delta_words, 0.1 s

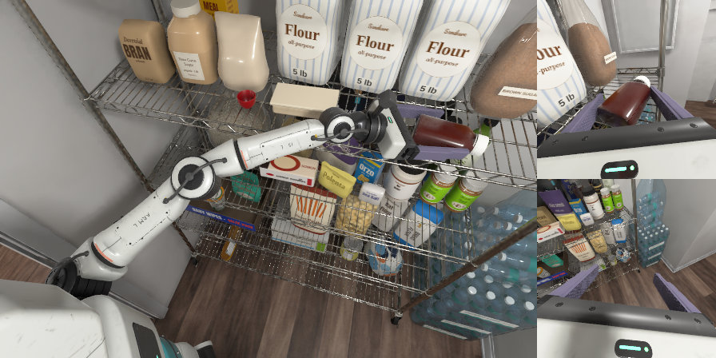R 184 692 -116, 42 66 63, 67 24 -70, 128. L 366 478 448, 97 22 8, 8 0 -100, 108. Camera 1782, -4 81 58, 100 5 0

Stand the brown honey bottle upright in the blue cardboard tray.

R right 0 L left 6 up 3 away 7 ccw 6 close 6
